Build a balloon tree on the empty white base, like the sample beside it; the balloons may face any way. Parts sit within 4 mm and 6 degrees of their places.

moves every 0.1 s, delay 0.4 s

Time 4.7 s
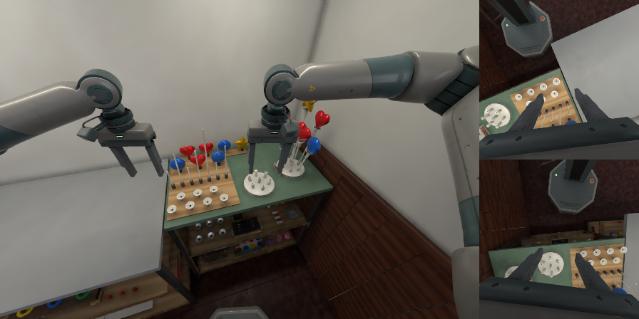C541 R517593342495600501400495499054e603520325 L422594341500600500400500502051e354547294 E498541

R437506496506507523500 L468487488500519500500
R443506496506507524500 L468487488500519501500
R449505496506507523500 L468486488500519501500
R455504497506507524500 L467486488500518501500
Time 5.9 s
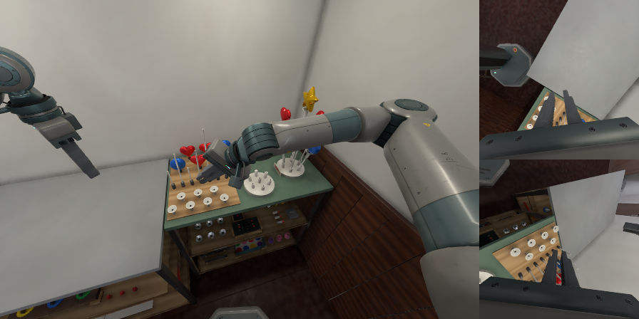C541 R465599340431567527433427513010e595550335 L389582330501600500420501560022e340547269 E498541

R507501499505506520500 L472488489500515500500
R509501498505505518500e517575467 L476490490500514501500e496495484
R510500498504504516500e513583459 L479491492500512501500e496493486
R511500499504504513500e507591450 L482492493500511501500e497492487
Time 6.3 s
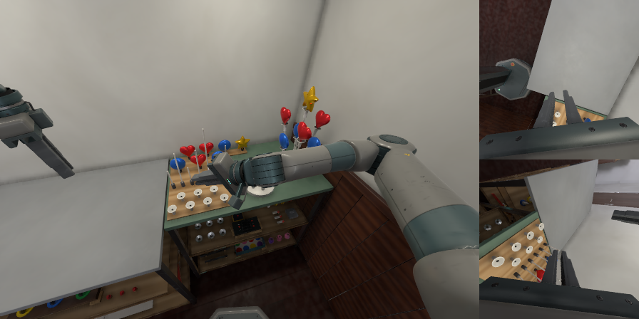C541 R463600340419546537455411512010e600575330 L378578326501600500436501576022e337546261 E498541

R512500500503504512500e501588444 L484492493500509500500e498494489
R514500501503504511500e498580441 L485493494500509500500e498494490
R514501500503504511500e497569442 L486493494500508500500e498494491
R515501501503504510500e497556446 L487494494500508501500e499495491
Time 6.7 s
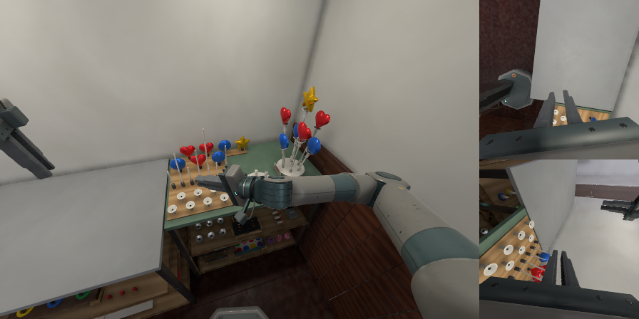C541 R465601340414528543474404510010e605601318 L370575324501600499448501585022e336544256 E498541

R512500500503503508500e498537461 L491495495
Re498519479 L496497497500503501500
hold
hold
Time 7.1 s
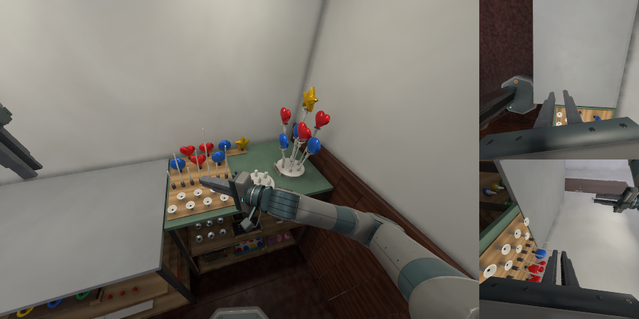C541 R470601340413516547486401507010e605625299 L365573322501600499457501590022e335543252 E498541

hold
hold
hold
L502498498
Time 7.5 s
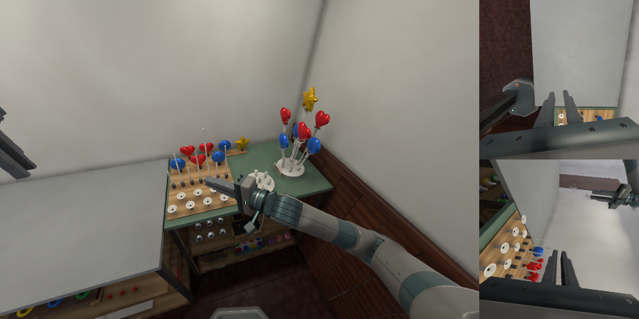C541 R471601340414512549490401506010e605630294 L363573322500600499459501591022e335542251 E498541

R502499498 L502497498
R502498497 L502497498
L502497498
hold
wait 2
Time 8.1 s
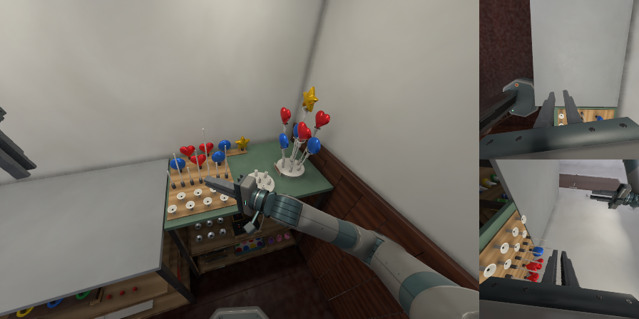C541 R471601340414512549490401506010e605630294 L363572322500600499459501591022e335542251 E498541

Re495506495
Re487516487
Re478527478
Re472532473
Re468533470
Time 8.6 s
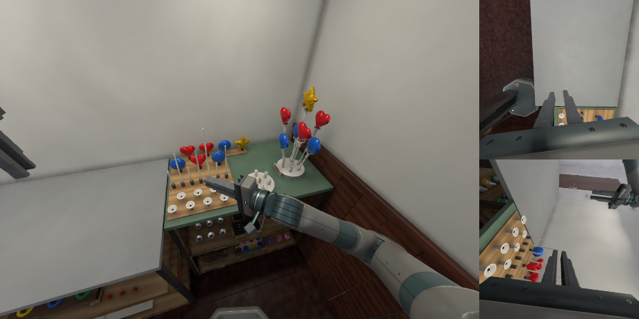C541 R472601340414512549490401506010e605631293 L364572321500600499459501591022e335542251 E498541

Re464532469
Re460530468
Re456529467
R501499500500501500500e452527467
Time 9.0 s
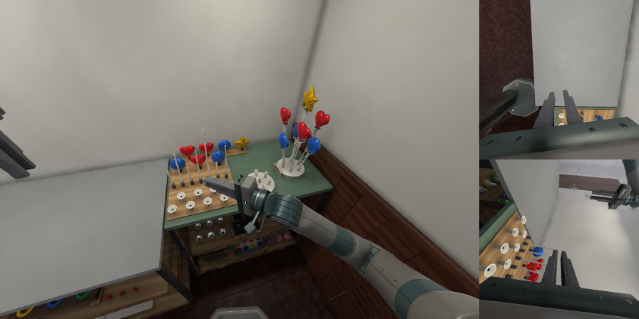C541 R471601340414512549490401506010e597640285 L363572321500600499459501591022e335542251 E498541

Re449524467
Re445521467
Re442518467
Re443514471
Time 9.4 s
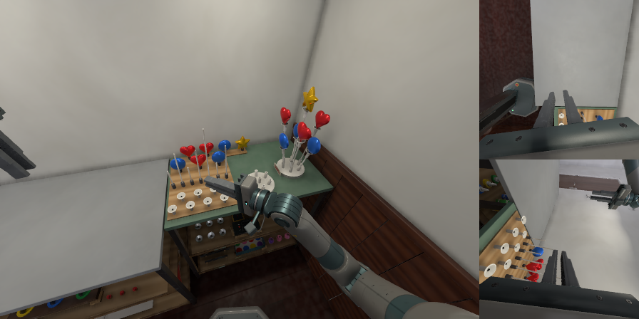C541 R472601340413512549490401506010e583650274 L364572321500600499459501591022e335542251 E498541

R501500499e459508481
Re479503491
hold
hold
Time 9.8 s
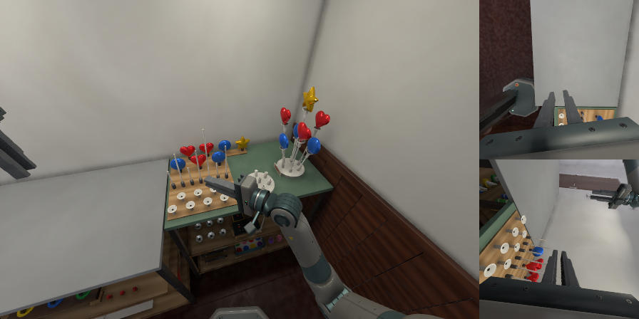C541 R472601340414512549490401506010e565657263 L364572322500600499459501591022e335542252 E498541

hold
hold
B501498498
B506492487
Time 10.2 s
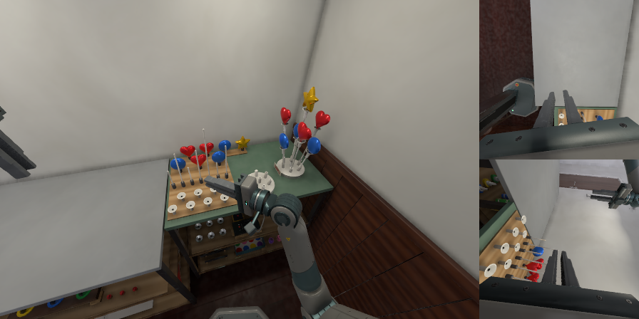C541 R472601340414512549490401506010e560658261 L364572322500600499459501591022e335542252 E498541

B513480471
B520468454
B525458441
B528452432
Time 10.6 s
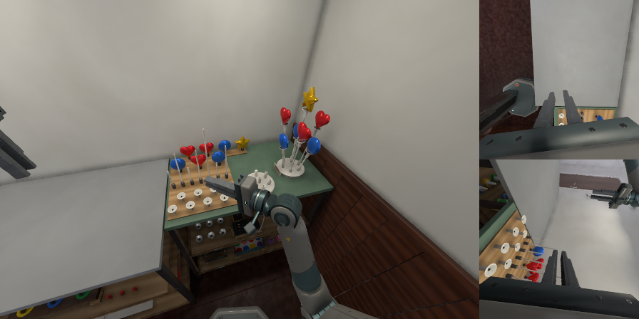C541 R472601340414512549489401506010e561658261 L364572322500600499459501591022e336542254 E498541

B530449427
B529449428
B527454433
B523461443
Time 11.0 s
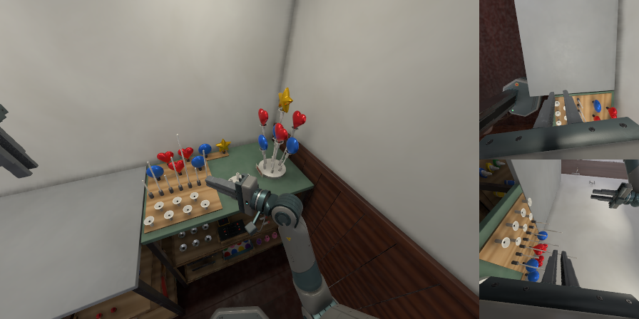C541 R473601341414512550490401507010e565658261 L365572322500600499460501591022e340542258 E498541

B518471457
B511482474
hold
L497500497501500499500
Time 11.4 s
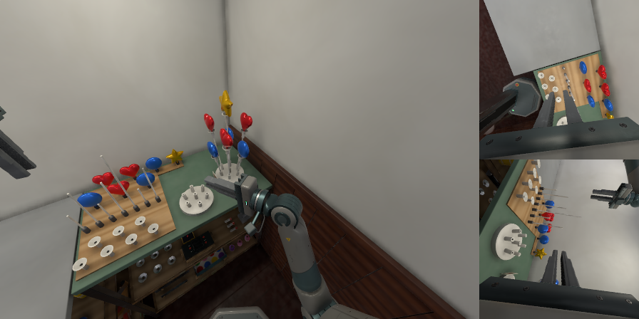C541 R472601340414512549490401506010e561658260 L364572321500600499459501591022e337542255 E498541

hold
hold
L504498502
hold
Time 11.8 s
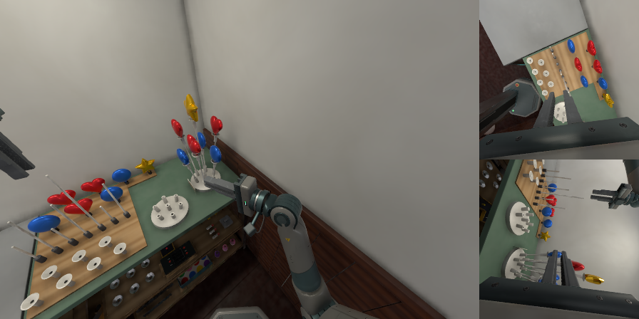C541 R471601339414512549490401506010e558658260 L363572321500600499459501591022e334542250 E498541

hold
hold
hold
hold
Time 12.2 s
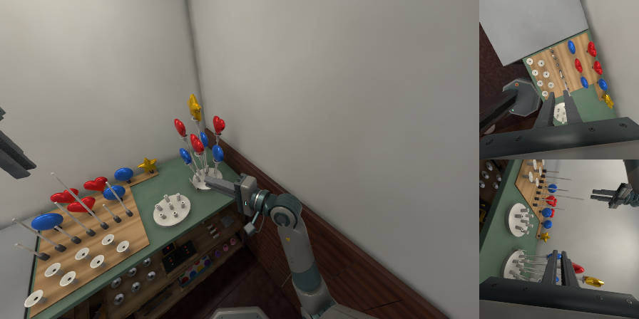C541 R472601340414512549490401506010e560658261 L364572322500600499459501591022e335542252 E498541

hold
hold
E505500
E525499
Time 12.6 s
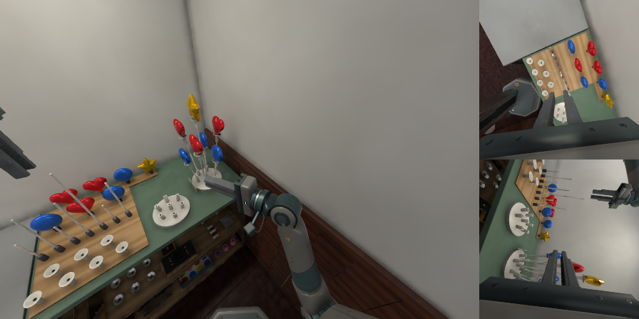C541 R472601340414512549490401506010e560658261 L364572322501600500459501591022e335542252 E498541

E557497
E592495
E620494
E633493
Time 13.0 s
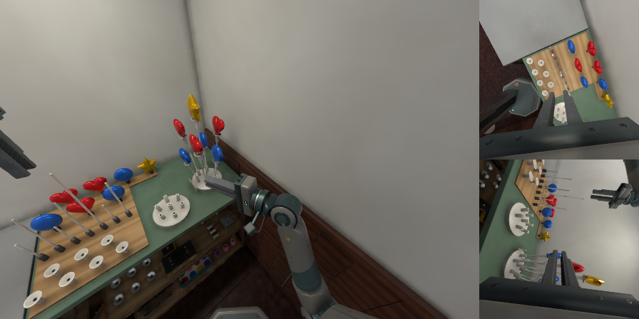C541 R473601340414512550490401506010e560658260 L364572323500600499460501592022e335542253 E498541

E630493
E609494
E574496
hold
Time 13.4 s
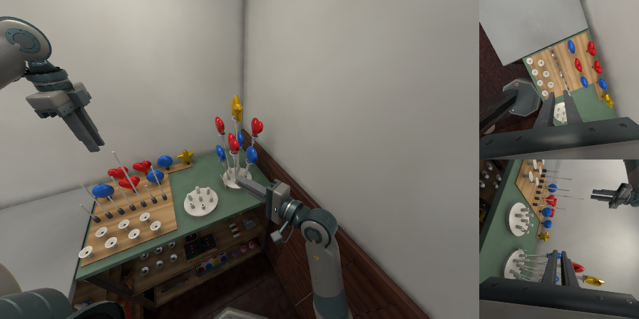C540 R514602342438512577493401510010e567658236 L407572364500600499495501600022e355543309 E519539

hold
hold
hold
hold
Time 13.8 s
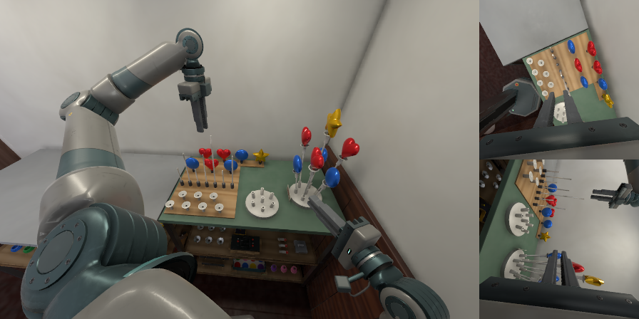C538 R561602325476512596497401512010e565659206 L473573390500600499538501592022e403543362 E544538

hold
L504499502
L509500505500500501500
L515504509500501502500
L517510510501501503500
L514513508501501502500
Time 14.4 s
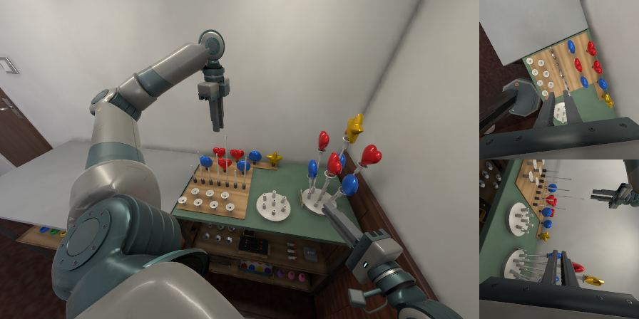C538 R565602322480512597498401512010e564659204 L479573391500600499541501591022e408543365 E546538

L508513505
L502508501
L500504499
hold
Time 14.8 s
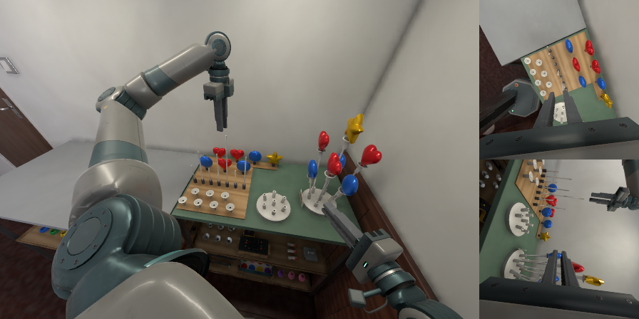C538 R565602322480512597498401512010e564659204 L484575394497600499542502591022e413542368 E546538

hold
hold
hold
L500508498500500500496
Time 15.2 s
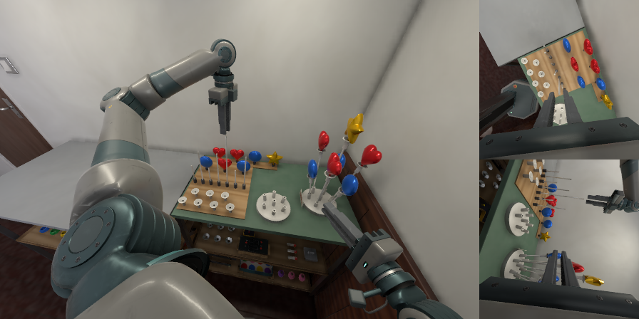C538 R565602322480512597498401512010e564659204 L485578395497600500542501591022e413543368 E546538

L500518498e496502498
L499530498
L499534498
L499533498
L499526498
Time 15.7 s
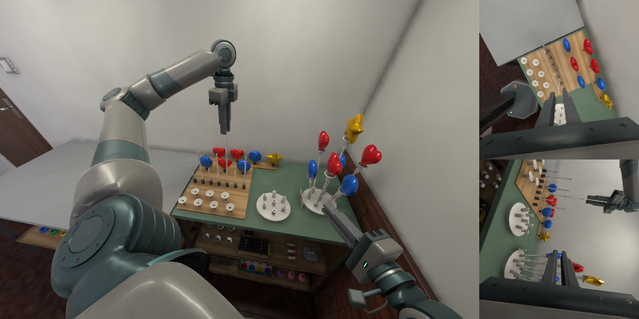C538 R565602322480512597498401512010e564659204 L485580395497600500542501591018e412544368 E546538

L499515498
L500506498
hold
hold
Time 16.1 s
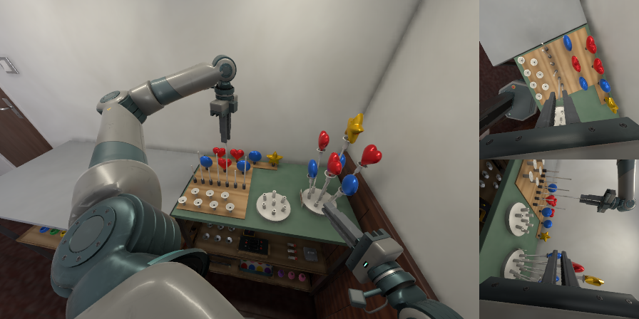C538 R565602322480512597498401512010e564659204 L485591395497600500542502591018e410546367 E546538

hold
hold
L500499499500500500482
hold
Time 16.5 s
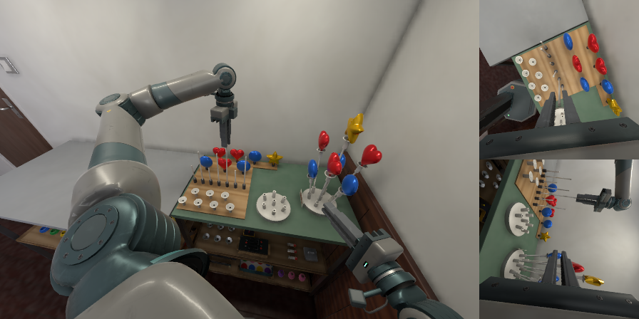C538 R565602322480512597498401512010e564659204 L485594395497600500542501591018e409547367 E546538

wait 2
L500497498
L500487498
L501476498
L502466497
L504463493
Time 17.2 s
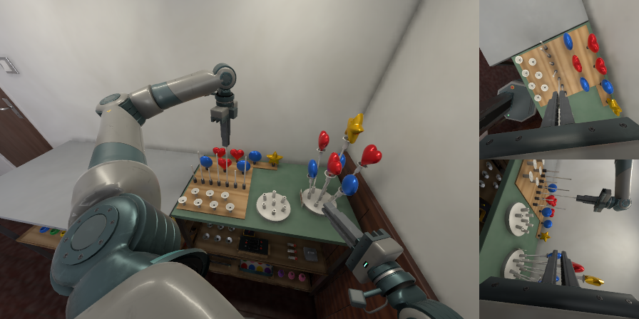C538 R565602322480512597498401512010e564659204 L485594395497600500542502591005e409547367 E546538

L513465483
L523469472
L536476464e528483511
L546483462500500499500e534481512
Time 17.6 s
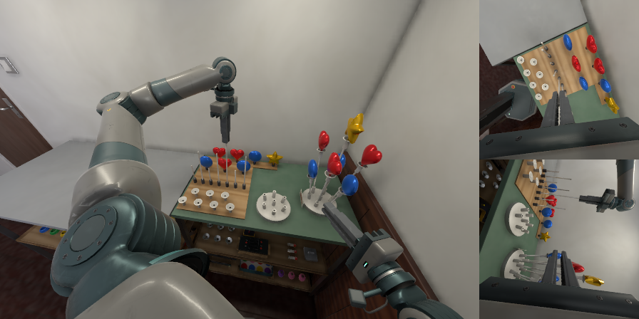C538 R565602322480512597498401512010e564659204 L485587395497600500542501591005e411544368 E546538

L554490464
L558495468
L560497471
L561499473500501498500
